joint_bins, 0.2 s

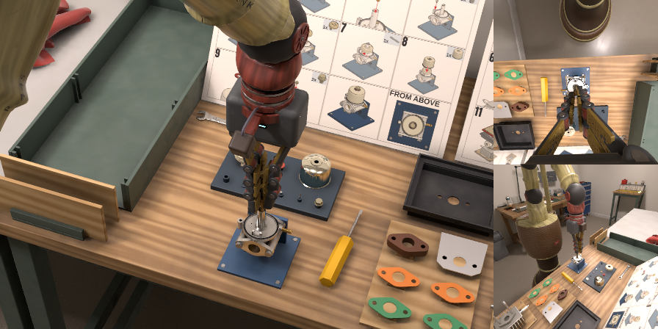R joints 19 14 28 96 0 42 -13, 552 -176 126, 0 -1 -100, 10 100 -1, 4. Torso joints 245. Base. Camera -183 -324 947, 68 16 -71, 25 -97 2

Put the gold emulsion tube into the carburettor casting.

128 129 128 128 128 127 128 0 128 128 128 128
